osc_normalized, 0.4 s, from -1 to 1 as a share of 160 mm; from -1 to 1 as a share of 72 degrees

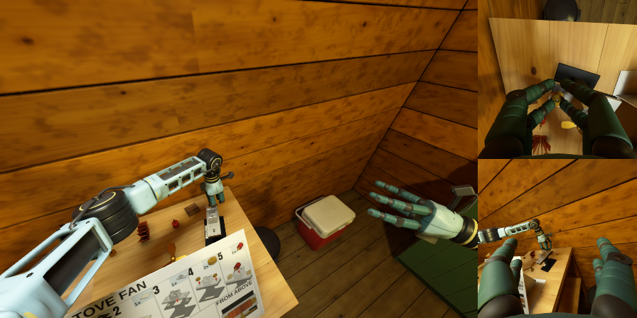R 437 -328 370, 60 80 -7, 73 -58 -37, 112, tips 19 -66 131, 19 66 131, -19 66 131, -19 -66 131. L 579 136 132, 0 0 -100, -84 -54 0, 6, tips 19 11 132, 19 -11 131, -19 -11 131, -19 11 131. Base. Camera 137 5 714, 78 5 -62, 7 -100 0

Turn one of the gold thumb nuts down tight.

[0.003, -0.002, -0.002, 0.000, 0.000, 0.000, -1.00, 0.000, 0.000, 0.000, 0.000, 0.000, 0.000, 0.000, 0.000, 0.000, 0.000, 0.000, 0.000, 0.045, 0.084, 0.041, 0.003, 0.003, 0.674, 0.89, 0.000, 0.000, 0.000, 0.000, 0.000, 0.000, 0.000, 0.000, 0.000, 0.000, 0.018, 0.008, 0.000, 0.000, 0.000]
